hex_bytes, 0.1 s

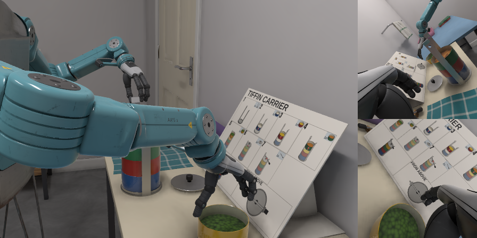R 103 369 643, -1 100 0, 82 0 57, 96, tips 15 -24 116, 21 118 117, 4 118 118. L -141 246 1134, 16 97 -20, -61 26 75, 60, tips 15 -9 125, 21 -84 125, 4 -84 125. Base. Camera 1232, 0 27 96, 100 -2 0

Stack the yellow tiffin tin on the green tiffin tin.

7FF8008878008008000007FF83A8148007E67FB8007E88078008008008008008005E1800800800800800800800800800800800800
